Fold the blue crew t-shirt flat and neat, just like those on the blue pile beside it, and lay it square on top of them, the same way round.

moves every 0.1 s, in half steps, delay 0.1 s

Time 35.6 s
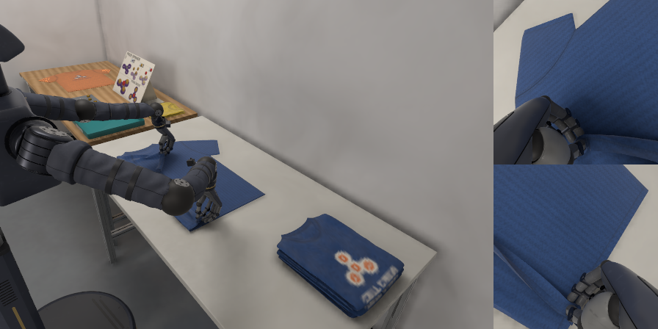C531 R464707496457582463562557554009t516537623i521560625m504562624r488561622l472562609e460630424 L405707612467590472432457441008t516462623i521439625m504439624r487441621l472438609e340636566

R501496501500500497500t500492501i500507501r500507500l500508500 L500496503t500508500i500494500r500491501l500493500
R501496501t500491500i500509500m500508500r500510500l500511500 L501496501501500499500t500509500i500491500m500491500r500489500l501489500
R501496499501500499500t500495500i500505500m500505500r500506500l500507500 L501496499t500505500i500495500m500495500r500494500l501494500
R501496499t500491500i500509500m500509500r500509500l500510500 L500498500501500499500t500510500i500490500m500491500r500490500l501491500
R500496500501500499500 L500498500i500493500l500493500
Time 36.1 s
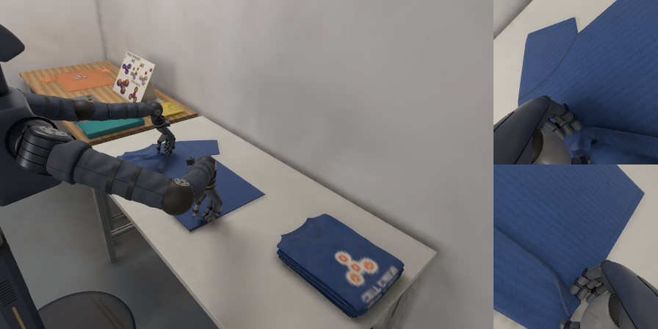C531 R464706497458583464563555555039t515520624i521574626m504574625r487574622l472576609e460630423 L405706612469591473431459440038t515479624i521427625m504426625r487426621l473424609e338637567

hold
hold
L500500500
hold
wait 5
R504498504501500499500 L499502499508500491500
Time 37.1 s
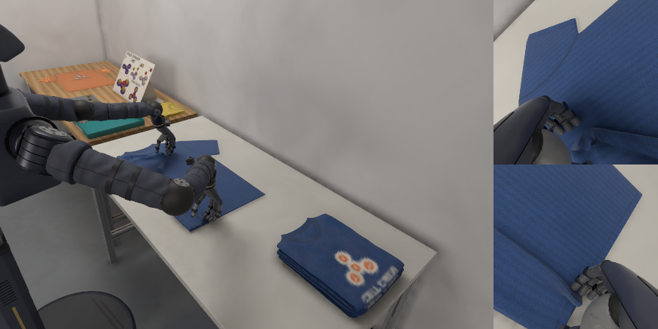C531 R465706497459584464563554555051t515514625i521580626m504580625r487580622l472583609e460630423 L405706612469591473431459440052t515487624i521420625m504420625r487419622l473417609e338637567

R507496507503500497500 L496504496515500484500
R508494509503500497500 L492506494517500480500e422536518
R508494509502500496500 L495506491517500480500
R508496509503500495500 L495508491517500480500
R509498508504500496500 L498506491517500480500
